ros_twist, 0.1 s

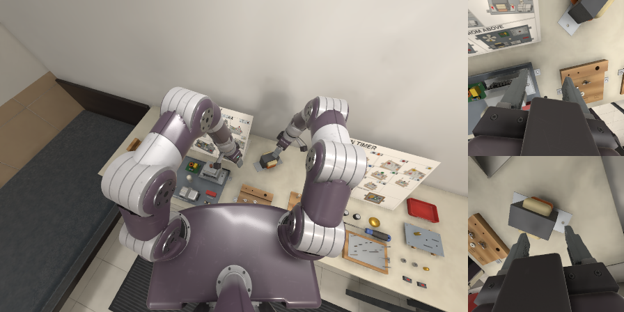R 499 -241 116, -6 20 -98, 75 -64 -18, 64. L 416 -6 171, 7 -20 -98, -67 -73 10, 62. Base. Camera 33 -2 907, 48 0 -88, -1 -100 0

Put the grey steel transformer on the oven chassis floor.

right_twist: {linear: {x: 0.014, y: -0.024, z: 0.003}, angular: {x: 0.18, y: -0.21, z: 1.11}}
right_gripper: {position: 0.064}
left_twist: {linear: {x: 0.075, y: -0.228, z: -0.048}, angular: {x: 0.00, y: -0.30, z: -0.90}}
left_gripper: {position: 0.062}
cmd_vel: {linear: {x: 0.000, y: 0.000}, angular: {z: 0.00}}
